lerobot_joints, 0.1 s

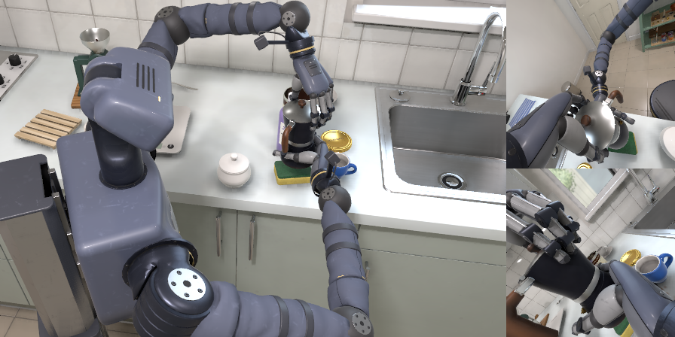R joints 63 17 -77 90 -59 15 -149, 484 202 131, -48 87 -8, 87 49 0, 95, tips 15 -9 123, 22 101 125, 4 100 126, -12 103 121, -30 100 105. L joints 117 52 -96 94 127 -76 -33, 499 184 230, -4 5 -100, -22 97 6, 80, tips 7 3 125, 23 -93 126, 6 -90 127, -12 -89 121, -27 -89 109. Torso joints 666. Base. Camera 4 -655 948, 30 67 -68, 93 -37 3
{"right_j1.pos": 63.3, "right_j2.pos": 17.0, "right_j3.pos": -76.5, "right_j4.pos": 90.2, "right_j5.pos": -59.1, "right_j6.pos": 15.4, "right_j7.pos": -149.1, "right_grip.pos": 99, "right_thumb_x.pos": 14.9, "right_thumb_y.pos": -9.5, "right_thumb_z.pos": 123.4, "right_index_x.pos": 21.6, "right_index_y.pos": 101.1, "right_index_z.pos": 124.8, "right_middle_x.pos": 3.9, "right_middle_y.pos": 99.6, "right_middle_z.pos": 125.8, "right_ring_x.pos": -12.3, "right_ring_y.pos": 102.6, "right_ring_z.pos": 121.5, "right_little_x.pos": -29.8, "right_little_y.pos": 99.6, "right_little_z.pos": 104.9, "left_j1.pos": 116.5, "left_j2.pos": 51.8, "left_j3.pos": -96.1, "left_j4.pos": 94.2, "left_j5.pos": 127.1, "left_j6.pos": -76.1, "left_j7.pos": -33.1, "left_grip.pos": 83, "left_thumb_x.pos": 7.1, "left_thumb_y.pos": 3.1, "left_thumb_z.pos": 124.6, "left_index_x.pos": 22.9, "left_index_y.pos": -93.2, "left_index_z.pos": 126.3, "left_middle_x.pos": 5.7, "left_middle_y.pos": -90.1, "left_middle_z.pos": 126.6, "left_ring_x.pos": -12.0, "left_ring_y.pos": -88.5, "left_ring_z.pos": 121.3, "left_little_x.pos": -26.9, "left_little_y.pos": -89.1, "left_little_z.pos": 109.2, "t1.pos": 666.2, "forward.pos": 0.0, "left.pos": 0.0, "turn_left.pos": 0.0}

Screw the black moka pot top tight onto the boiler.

{"right_j1.pos": 63.6, "right_j2.pos": 17.1, "right_j3.pos": -76.7, "right_j4.pos": 90.4, "right_j5.pos": -59.2, "right_j6.pos": 15.3, "right_j7.pos": -149.0, "right_grip.pos": 100, "right_thumb_x.pos": 15.2, "right_thumb_y.pos": -12.6, "right_thumb_z.pos": 123.1, "right_index_x.pos": 20.6, "right_index_y.pos": 106.1, "right_index_z.pos": 123.8, "right_middle_x.pos": 4.0, "right_middle_y.pos": 106.4, "right_middle_z.pos": 124.7, "right_ring_x.pos": -12.2, "right_ring_y.pos": 106.1, "right_ring_z.pos": 121.4, "right_little_x.pos": -26.8, "right_little_y.pos": 106.6, "right_little_z.pos": 100.9, "left_j1.pos": 117.2, "left_j2.pos": 51.7, "left_j3.pos": -96.7, "left_j4.pos": 94.3, "left_j5.pos": 127.5, "left_j6.pos": -76.2, "left_j7.pos": -33.1, "left_grip.pos": 67, "left_thumb_x.pos": 12.9, "left_thumb_y.pos": -23.6, "left_thumb_z.pos": 127.4, "left_index_x.pos": 19.9, "left_index_y.pos": -78.1, "left_index_z.pos": 127.3, "left_middle_x.pos": 6.0, "left_middle_y.pos": -75.9, "left_middle_z.pos": 124.7, "left_ring_x.pos": -12.1, "left_ring_y.pos": -89.2, "left_ring_z.pos": 121.3, "left_little_x.pos": -27.2, "left_little_y.pos": -90.4, "left_little_z.pos": 108.4, "t1.pos": 666.2, "forward.pos": 0.0, "left.pos": 0.0, "turn_left.pos": 0.0}
